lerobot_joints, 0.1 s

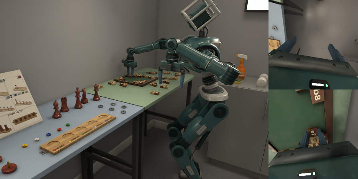R joints 87 55 -99 73 -88 79 -43, 529 -402 836, 0 0 -100, 87 -49 0, 28. L joints 117 102 -91 125 -80 114 -95, 266 439 1013, 0 1 -100, -86 50 0, 110. Torso joints 341. Base. Camera 406 1660 1373, 4 -95 -31, -100 -5 2
{"right_j1.pos": 87.0, "right_j2.pos": 55.0, "right_j3.pos": -99.0, "right_j4.pos": 72.6, "right_j5.pos": -88.1, "right_j6.pos": 78.8, "right_j7.pos": -43.3, "right_grip.pos": 26, "left_j1.pos": 117.0, "left_j2.pos": 101.8, "left_j3.pos": -91.0, "left_j4.pos": 124.9, "left_j5.pos": -79.7, "left_j6.pos": 114.1, "left_j7.pos": -94.9, "left_grip.pos": 100, "t1.pos": 341.1, "forward.pos": 0.0, "left.pos": 0.0, "turn_left.pos": 0.0}

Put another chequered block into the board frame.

{"right_j1.pos": 86.5, "right_j2.pos": 54.9, "right_j3.pos": -99.0, "right_j4.pos": 72.4, "right_j5.pos": -88.2, "right_j6.pos": 78.3, "right_j7.pos": -43.3, "right_grip.pos": 16, "left_j1.pos": 117.0, "left_j2.pos": 101.8, "left_j3.pos": -91.0, "left_j4.pos": 124.9, "left_j5.pos": -79.7, "left_j6.pos": 114.1, "left_j7.pos": -94.9, "left_grip.pos": 100, "t1.pos": 341.1, "forward.pos": 0.1, "left.pos": 0.2, "turn_left.pos": 0.0}
